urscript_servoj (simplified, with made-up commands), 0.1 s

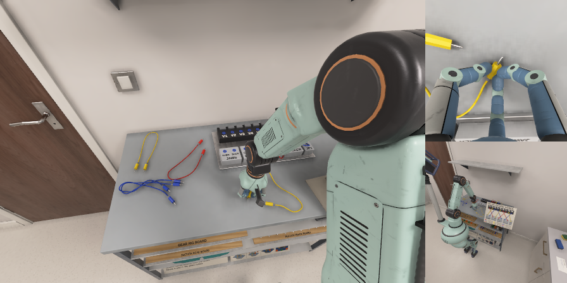R joints -5 21 127 -3 23 -51, 365 30 874, 1 -1 -100, 52 85 0, 6, tips 0 -15 146, 6 6 143, -6 7 143. Torso joints 274. Base. Camera 51 201 1523, 67 -7 -73, -10 -99 0
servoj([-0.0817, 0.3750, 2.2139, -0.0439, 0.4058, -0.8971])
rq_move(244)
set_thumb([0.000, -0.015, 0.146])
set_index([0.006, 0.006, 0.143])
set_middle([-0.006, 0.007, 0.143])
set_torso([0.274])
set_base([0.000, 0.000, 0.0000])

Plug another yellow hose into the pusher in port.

servoj([-0.0786, 0.3368, 2.2164, -0.0195, 0.4386, -0.9053])
rq_move(255)
set_thumb([0.000, 0.000, 0.138])
set_index([-0.005, -0.003, 0.135])
set_middle([0.006, -0.003, 0.134])
set_base([0.000, 0.000, -0.0001])
